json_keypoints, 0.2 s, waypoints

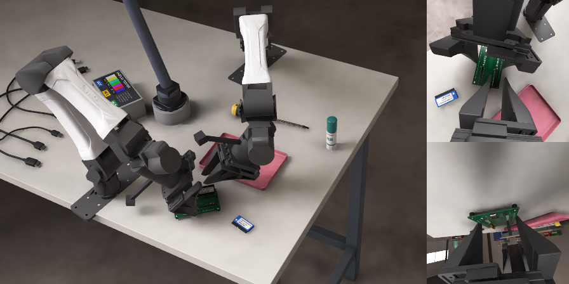R 267 -216 864, 42 53 -74, -78 63 1, 69. L 280 -165 918, -36 -46 -81, -78 62 0, 26. Camera 1135 -940 2142, -52 50 -70, 75 65 -10
{"right": {"points": [216.2, -279.4, 952.8, 300.9, -244.4, 863.6, 232.2, -188.3, 864.4]}, "left": {"points": [323.7, -109.3, 1015.3, 261.9, -150.6, 918.3, 298.0, -179.2, 918.5]}}

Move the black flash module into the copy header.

{"right": {"points": [216.1, -279.4, 952.7, 297.1, -241.2, 863.7, 236.0, -191.5, 864.3]}, "left": {"points": [321.7, -112.2, 1013.1, 260.8, -154.5, 916.0, 296.6, -183.4, 917.0]}}
